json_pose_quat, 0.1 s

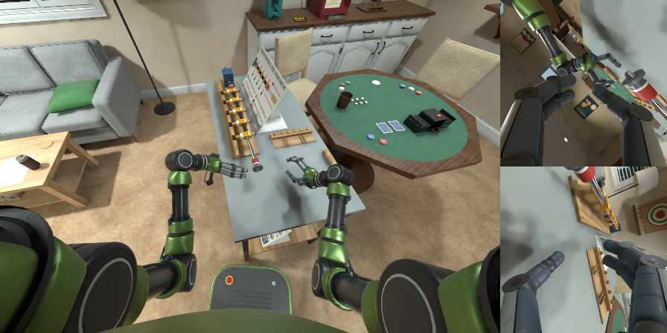R 598 -149 850, 67 68 -28, 40 -2 92, 52, tips 0 -35 146, 12 34 147, -12 34 147. L 490 62 952, -4 -96 -27, 73 15 -66, 22, tips 0 20 146, 12 -19 146, -12 -19 147. Base. Camera 105 8 1543, 57 3 -82, 6 -100 0
{"right": {"position": [0.598, -0.149, 0.850], "rotation": [0.143, 0.411, 0.687, 0.582], "gripper": 0.052, "thumb": [0.000, -0.035, 0.146], "index": [0.012, 0.034, 0.147], "middle": [-0.012, 0.034, 0.147]}, "left": {"position": [0.490, 0.062, 0.952], "rotation": [0.226, 0.331, 0.724, -0.562], "gripper": 0.022, "thumb": [0.000, 0.020, 0.146], "index": [0.012, -0.019, 0.146], "middle": [-0.012, -0.019, 0.147]}, "base": [0.000, 0.000, 0.000]}

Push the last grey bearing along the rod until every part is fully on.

{"right": {"position": [0.598, -0.151, 0.850], "rotation": [0.142, 0.411, 0.687, 0.582]}, "left": {"position": [0.490, 0.060, 0.952]}, "base": [0.012, -0.046, -0.030]}
